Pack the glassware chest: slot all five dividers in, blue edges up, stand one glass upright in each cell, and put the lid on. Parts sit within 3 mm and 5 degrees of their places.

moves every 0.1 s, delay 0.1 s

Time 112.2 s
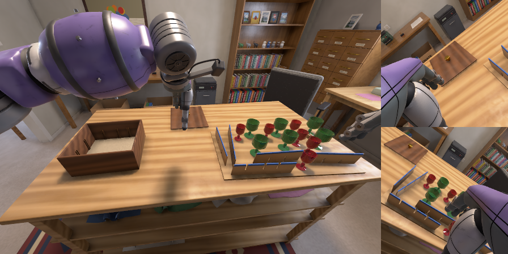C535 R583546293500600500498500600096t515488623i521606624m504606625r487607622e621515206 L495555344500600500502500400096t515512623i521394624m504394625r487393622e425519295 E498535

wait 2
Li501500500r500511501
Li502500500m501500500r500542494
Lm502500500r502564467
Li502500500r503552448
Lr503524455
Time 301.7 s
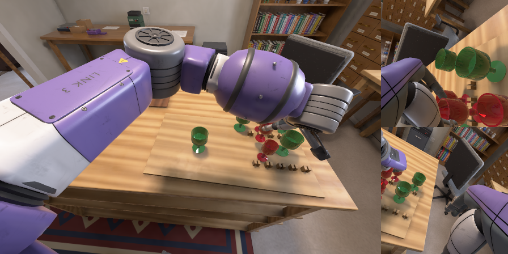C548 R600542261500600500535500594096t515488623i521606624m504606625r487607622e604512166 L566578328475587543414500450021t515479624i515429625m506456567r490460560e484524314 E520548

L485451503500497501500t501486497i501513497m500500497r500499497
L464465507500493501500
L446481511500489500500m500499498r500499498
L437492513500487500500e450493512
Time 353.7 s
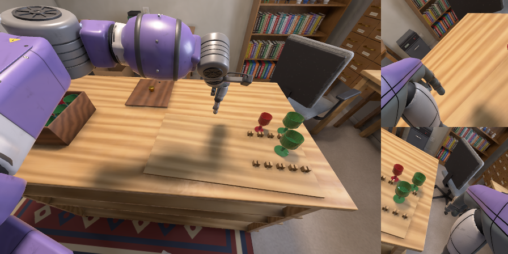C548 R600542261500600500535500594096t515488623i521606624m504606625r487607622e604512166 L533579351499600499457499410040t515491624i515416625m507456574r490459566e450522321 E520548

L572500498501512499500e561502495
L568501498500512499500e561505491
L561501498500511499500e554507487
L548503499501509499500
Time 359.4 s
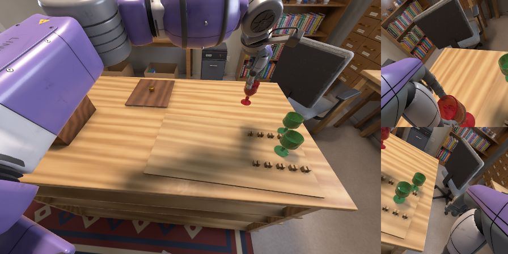C548 R600543261500600500535500594096t515488623i521606624m504606625r487607622e604512165 L543560355501600501438501422023t515479624i516428625m507455563r490457556e450515320 E520548

L431502514e440504493
L430502514e442506489
L431502514500499500500e445507485
L431502514500498500500e447508481
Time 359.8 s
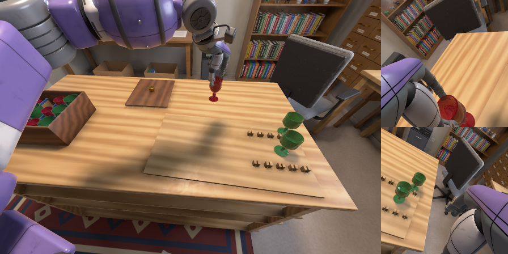C548 R600542261500600500535500594096t515488623i521606624m504606625r487607622e604512166 L514560361500600500439500421023t515479624i516428625m507455563r490457556e425518315 E520548

L432501514e452508478
L431501514499498501500e456508476
L432501514e461507475
L432501514500499500500e465507475
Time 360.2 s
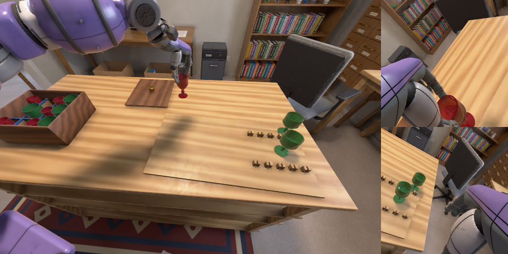C548 R600542261500600500535500594096t515488623i521606624m504606625r487607622e604512166 L485561367500600500441500419023t515479624i516428625m507455563r490457556e406521306 E520548

L432501514500499500500e469508475
L432501514500498501500e474507477
L432501514500498501500e478506479
L432500514e482504481
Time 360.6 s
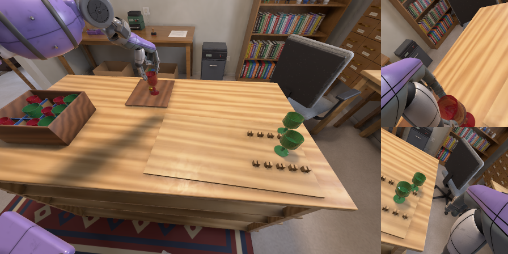C548 R600542261500600500535500594096t515488623i521606624m504606625r487607622e604512166 L457561373500600500443500418023t515479624i516428625m507455563r490457556e395524296 E520548

L430501514500499500500
L434501513500498500500
L442502512
L453500510500499501500
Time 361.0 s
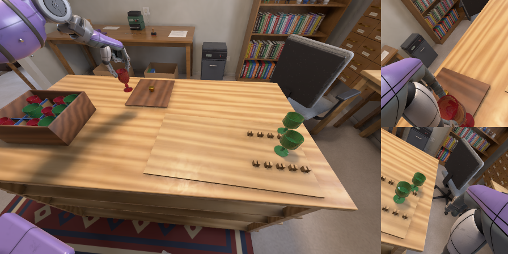C548 R600542261500600500535500594096t515488623i521606624m504606625r487607622e604512166 L429562379500600500445500417023t515479624i516428625m507455563r490457556e390526291 E520548

L468500507
L482500504
hold
L499500500
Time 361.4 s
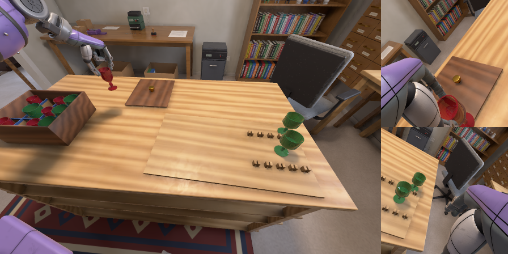C548 R600542261500600500535500594096t515488623i521606624m504606625r487607622e604512166 L417562382500600500445500417023t515479624i516428625m507455563r490457556e390526291 E520548

hold
hold
B500502501
B499505504
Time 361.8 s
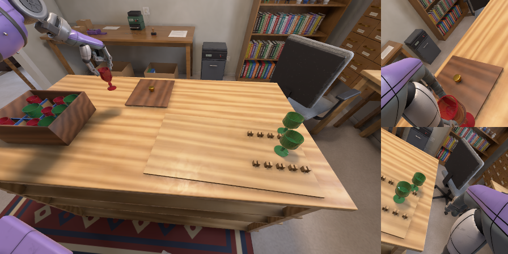C548 R600542261500600500535500594096t515488623i521606624m504606625r487607622e604512166 L417562382500600500445500417023t515479624i516428625m507455563r490457556e390526291 E520548

B499510508
B498516512
Lt503487497i501513497 B497522516
B496527519
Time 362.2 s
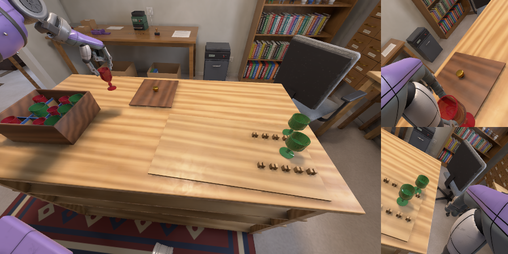C548 R600543261500600500535500594096t515488623i521606624m504606625r487607622e603512167 L416562382499600500445500417023t515479624i516428625m507455563r490457556e388526291 E520548

B496530522
B495534524
Lt500487497 B495536526
B495537527
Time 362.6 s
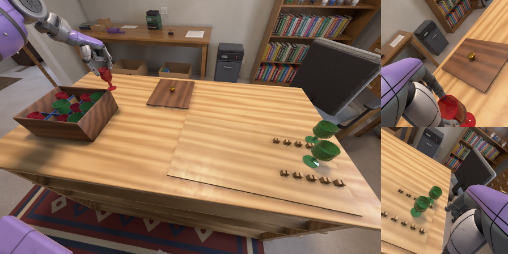C548 R600543261500600500535500594096t515488623i521606624m504606625r487607622e603512167 L417562382500600500445500417023t517479624i515428625m507455563r490457556e387526291 E520548

B495537528
B494537528
B495536527
B495534525
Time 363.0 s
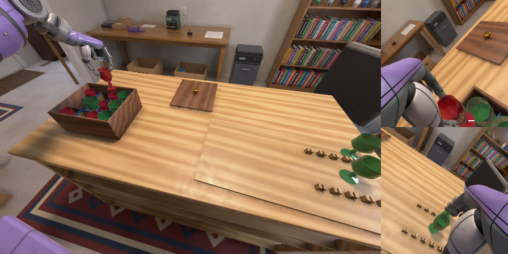C548 R600542261500600500535500594096t515488623i521606624m504606625r487607622e603512167 L417562382500600500445500417023t516480624i515428625m507455563r490457556e388526291 E520548

B496531523
B496528520
B497523517
B497518513
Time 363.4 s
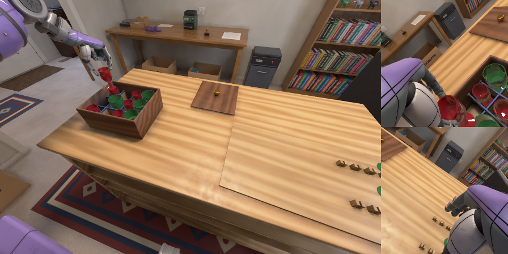C548 R600542261500600500535500594096t515488623i521606624m504606625r487607622e604512166 L417562382500600500445500417023t516480624i515428625m507455563r490457556e389526291 E520548

B498512510
B499507505
hold
Lt500487498
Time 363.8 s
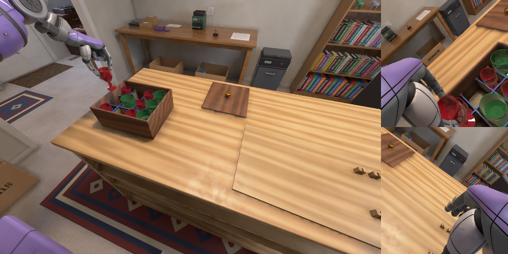C548 R600542261500600500535500594096t515488623i521606624m504606625r487607622e604512166 L417562382500600500445500417023t516480624i515428625m507455563r490457556e390526291 E520548

hold
hold
hold
L500508499
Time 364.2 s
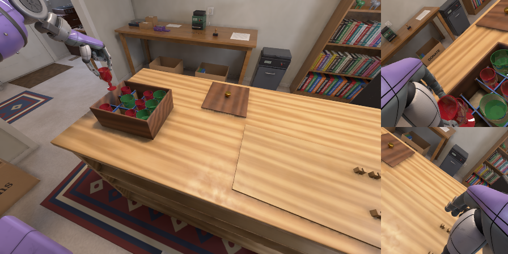C548 R600542261500600500535500594096t515488623i521606624m504606625r487607622e604512166 L417562382500600500445500417023t515480624i515428625m507455563r490457556e390526291 E520548

L500517497501500499500
L500526497
L500531499
L500535500
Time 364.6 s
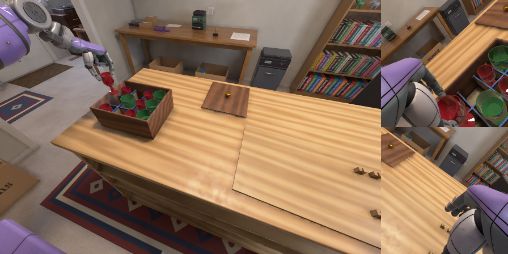C548 R600542261500600500535500594096t515488623i521606624m504606625r487607622e604512166 L417568381501600501445501417023t515480624i515428625m507455563r490457556e389528290 E520548

L500535500
L500532500
L500528499
L500524500
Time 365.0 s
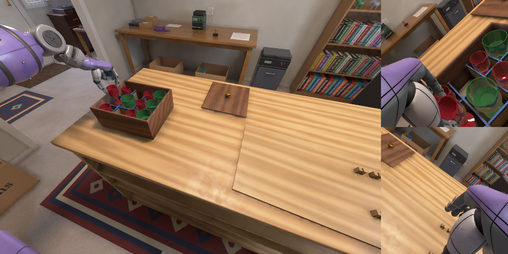C548 R600542261500600500535500594096t515488623i521606624m504606625r487607622e604512166 L417584381501600501445501417023t515480624i515428625m507455563r490457556e389531289 E520548

L500521500
L500517500
L500512500
L500507500
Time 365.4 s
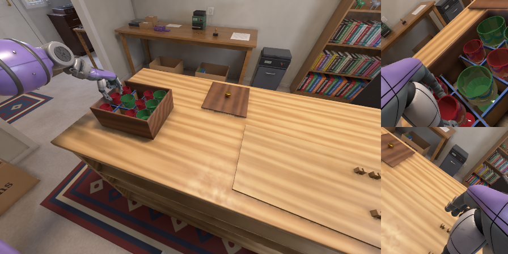C548 R600542261500600500535500594096t515488623i521606624m504606625r487607622e604512166 L417592381501600501445501417023t515480624i515428625m507455563r490457556e389533290 E520548

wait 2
Lt501493499i501506499
Lt501500500i500501500
Lt500501500i500499500
Lt500502500i500499500
Lt500502500i500498500
Lt500503500i500497500
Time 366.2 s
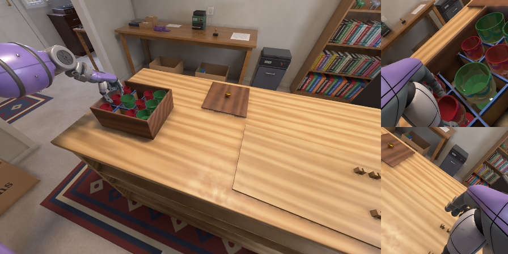C548 R600542261500600500535500594096t515488623i521606624m504606625r487607622e604512166 L417593381501600501445501417027t515482624i515426625m507455563r490457556e389533290 E520548

Lt500502500
Lt500501500m500501504r500501504
Li500499500m500501506r500502506
Lm500500507r500503507
Lt500499500m500500506r500501506
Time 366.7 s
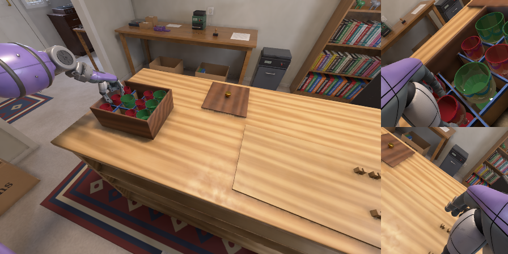C548 R600542261500600500535500594096t515488623i521606624m504606625r487607622e604512166 L417593381501600501445501417029t515484624i515424625m507456568r490460561e389533290 E520548

Lm500500505r500500504
Lm500501504r500500503
hold
Lr500500501
L501500500
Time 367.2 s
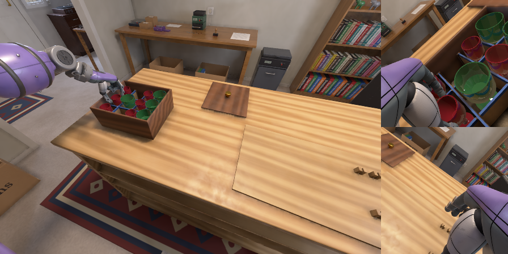C548 R600542261500600500535500594096t515488623i521606624m504606625r487607622e604512166 L417593381501600501445501417028t515483624i515423625m507457574r490460566e389533290 E520548

hold
hold
hold
L500491500t500506500i500494500
L501481499t500511500i500489500
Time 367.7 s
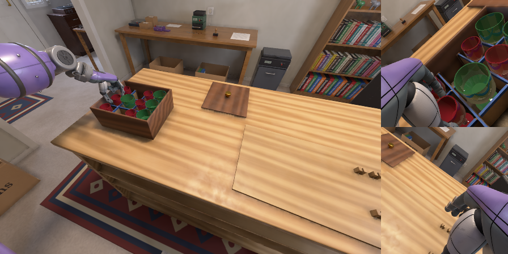C548 R600542261500600500535500594096t515488623i521606624m504606625r487607622e604512166 L417592381501600501445501417029t515484624i515422625m507457574r490460566e389533290 E520548

L505467498t500510500
L514461496500499500500
L534470491
L553486485500498500500e499494500
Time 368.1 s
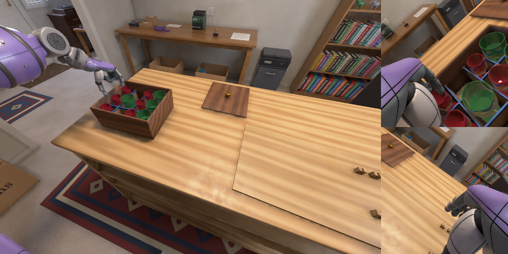C548 R600542261500600500535500594096t515488623i521606624m504606625r487607622e604512166 L424579379501600501446501416044t515494624i515413625m507457574r490460566e388530289 E520548

L563497482499498500500e503495504
L564500481499498500500e507496510
L565502481499498500500
L565501481500498500500
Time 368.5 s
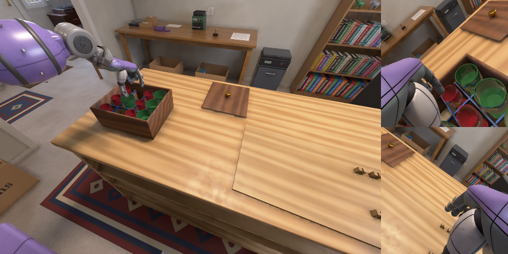C548 R600542261500600500535500594096t515488623i521606624m504606625r487607622e604512166 L450578371500600501448500414044t515494624i515413625m507457574r490460566e391529292 E520548

L565501481500498499500
L564501481500497499500
L566501480e531497529
L567501481499498500500
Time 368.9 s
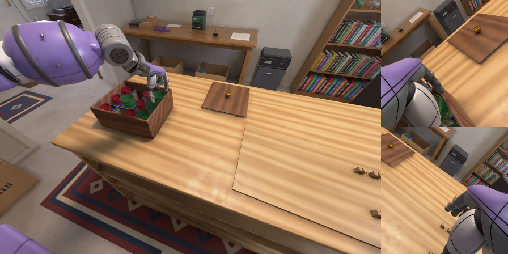C548 R600542261500600500535500594096t515488623i521606624m504606625r487607622e604512166 L477578363500600501451501413044t515494624i515413625m507457574r490460566e400528302 E520548

L566501481499498500500
L565501481500497500500
L565501481e549498526
L565501481500498499500e553497523
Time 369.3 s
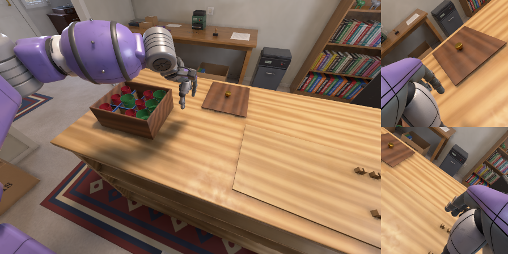C548 R600542261500600500535500594096t515488623i521606624m504606625r487607622e604512166 L501578356500600500454500411044t515494624i515413625m507457574r490460566e414528312 E520548

L565501481500498499500e559498520
L565501481500497500500e562501516
L558500483500498500500e557499510
L550500485500498500500
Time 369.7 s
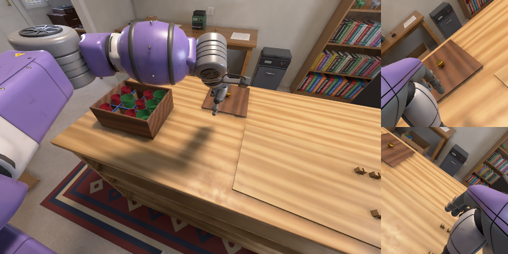C548 R600542261500600500535500594096t515488623i521606624m504606625r487607622e604512166 L531579347500600500457500410044t515494624i515413625m507457574r490460566e444527321 E520548

L536501490
L524500493
L511500497
hold
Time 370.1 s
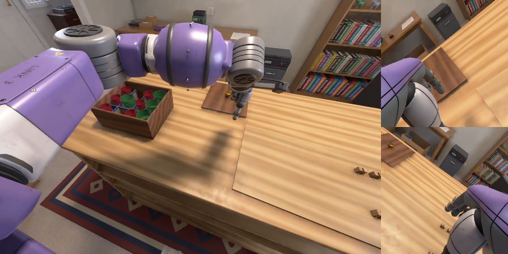C548 R600542261500600500535500594096t515488623i521606624m504606625r487607622e604512166 L542579343500600500458500409044t515494624i515413625m507457574r490460566e455528321 E520548

hold
B500499499
B500495495
B500488486
B500480476
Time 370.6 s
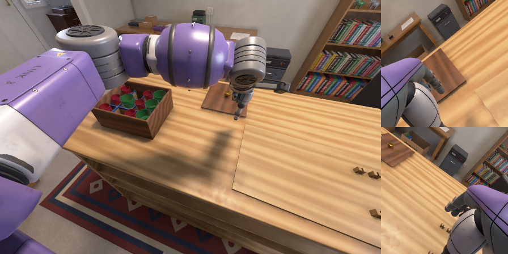C548 R600542261500600500535500594096t515488623i521606624m504606625r487607622e605512165 L542579343500600500458500409044t515494624i515413625m507457574r490460566e456528321 E520548

L502500499500500500500 B501473468
B501469464
B500469463
B500471465
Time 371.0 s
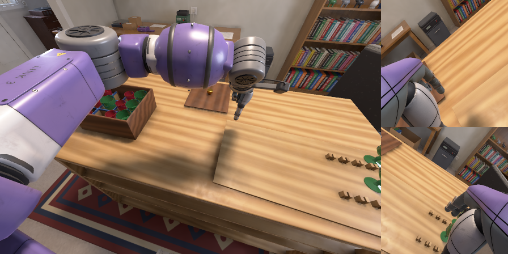C548 R600542261500600500535500594096t515488623i521606624m504606625r487607622e605512163 L542579343500600500458500409044t515494624i515413625m507457574r490460566e458528321 E520548

B500477472
B500484481
B500492491
B501495494
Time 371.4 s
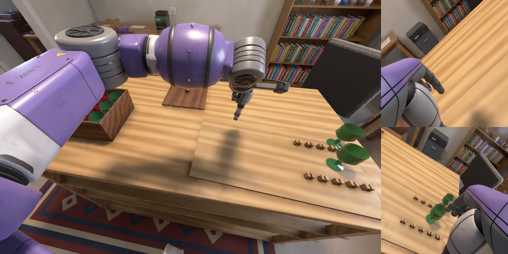C548 R600542261500600500534500594096t515488623i521606624m504606625r487607622e604512166 L542579344500600500458500409044t515494624i515413625m507457574r490460566e455528321 E520548

B502490488
B504481477
B505474469
B506469464
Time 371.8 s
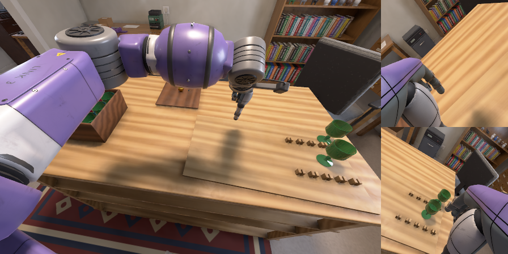C548 R600542261500600500535500594096t515488623i521606624m504606625r487607622e606512164 L542579344501600500458500409044t515494624i515413625m507457574r490460566e459528321 E520548

B506469464
B505471466
B504478473
B503485482
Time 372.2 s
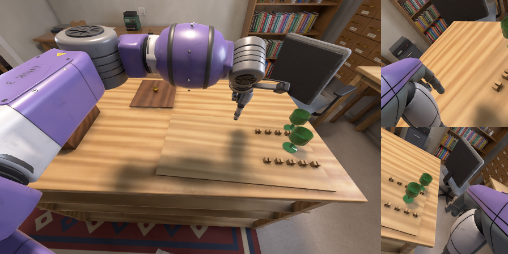C548 R600542261500600500535500594096t515488623i521606624m504606625r487607622e604512164 L542579344500600500458500409044t515494624i515413625m507457574r490460566e457528321 E520548

B501493491
B502494492
B505489484
B508480473
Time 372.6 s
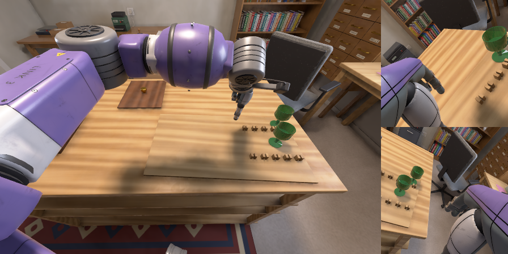C548 R600542261500600500535500594096t515488623i521606624m504606625r487607622e606512165 L542579344500600500458500409044t515494624i515413625m507457574r490460566e458528322 E520548

B510472464
B512469460
B512470461
B510475467
